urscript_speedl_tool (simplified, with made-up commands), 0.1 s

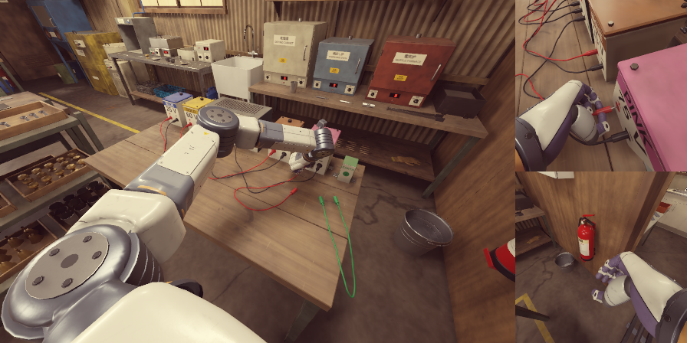R 522 245 107, 4 86 50, 100 0 -9, 22, tips 15 29 124, 21 65 126, 4 65 125, -12 66 122, -28 68 109. L 197 511 607, 44 86 27, 85 -30 -44, 1, tips 18 -34 106, 19 -56 108, 6 -45 62, -11 -43 56, -22 -42 51. Base. Head 39 41. Camera 547, 0 66 75, 100 0 0

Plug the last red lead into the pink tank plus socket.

right: speedl(in_tool([0.000, 0.000, 0.000, 0.00, 0.00, 0.00]), a=5)
right: rq_move(198)
right: set_thumb([0.000, 0.000, 0.000])
right: set_index([0.000, 0.000, 0.000])
right: set_middle([0.000, 0.000, 0.000])
right: set_ring([0.000, 0.000, 0.000])
right: set_little([0.000, 0.000, 0.000])
left: speedl(in_tool([0.013, -0.001, 0.008, 0.00, 0.00, 0.00]), a=5)
left: rq_move(255)
left: set_thumb([0.000, 0.000, 0.000])
left: set_index([0.000, 0.000, 0.000])
left: set_middle([0.000, 0.000, 0.000])
left: set_ring([0.000, 0.000, 0.000])
left: set_little([0.000, 0.000, 0.000])
set_base([0.000, 0.000, 0.00])
set_head([0.00, 0.00])
